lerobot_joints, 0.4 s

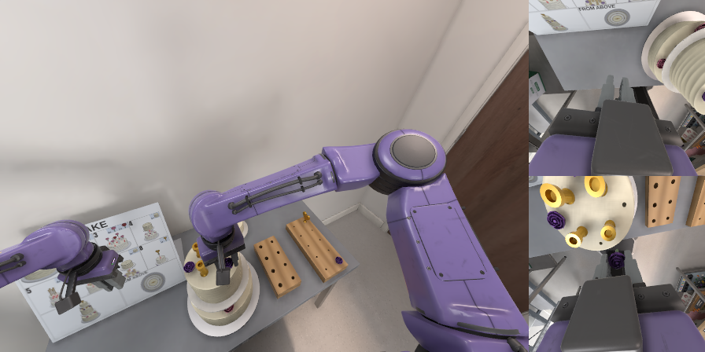R joints 121 14 72 110 -39 -85 97, 364 31 357, 0 -1 -100, 25 -97 1, 28. L joints 159 71 13 125 -55 -86 64, 402 339 298, 0 0 -100, 0 -100 0, 14. Torso joints 822. Base. Camera 133 -18 829, 76 -17 -63, -21 -98 0
{"right_j1.pos": 121.2, "right_j2.pos": 13.7, "right_j3.pos": 71.7, "right_j4.pos": 110.1, "right_j5.pos": -38.8, "right_j6.pos": -85.4, "right_j7.pos": 97.4, "right_grip.pos": 30, "left_j1.pos": 159.0, "left_j2.pos": 71.0, "left_j3.pos": 13.1, "left_j4.pos": 124.6, "left_j5.pos": -54.9, "left_j6.pos": -86.3, "left_j7.pos": 64.0, "left_grip.pos": 15, "t1.pos": 821.8, "forward.pos": 0.0, "left.pos": 0.0, "turn_left.pos": 0.0}

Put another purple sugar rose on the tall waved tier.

{"right_j1.pos": 118.9, "right_j2.pos": 6.4, "right_j3.pos": 71.8, "right_j4.pos": 104.8, "right_j5.pos": -40.3, "right_j6.pos": -83.2, "right_j7.pos": 98.8, "right_grip.pos": 27, "left_j1.pos": 158.9, "left_j2.pos": 70.9, "left_j3.pos": 13.2, "left_j4.pos": 124.7, "left_j5.pos": -54.9, "left_j6.pos": -86.2, "left_j7.pos": 64.0, "left_grip.pos": 15, "t1.pos": 821.6, "forward.pos": 0.0, "left.pos": 0.0, "turn_left.pos": 0.0}
